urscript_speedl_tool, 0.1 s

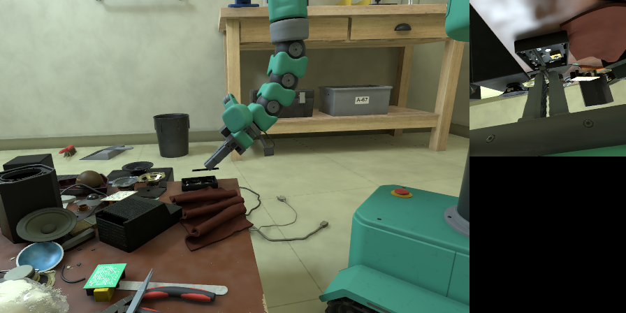R -70 228 724, -74 66 -15, 18 -2 -98, 5. Camera 286, -1 28 96, 100 3 0

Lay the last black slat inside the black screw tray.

speedl(in_tool([0.022, -0.001, 0.111, -0.04, 0.00, 0.09]), a=5)
rq_move(254)
